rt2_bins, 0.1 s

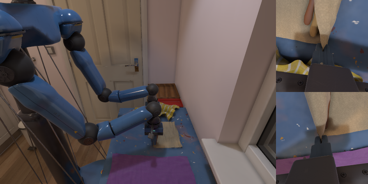R 518 -39 865, 0 0 -100, 100 0 0, 2. L 519 173 859, 0 0 -100, -100 0 0, 2. Base. Camera 494 -612 1504, -7 87 -48, 100 6 -5

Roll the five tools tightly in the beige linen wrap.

0 130 128 127 128 128 128 246 129 128 127 128 128 128 245 128 128 128
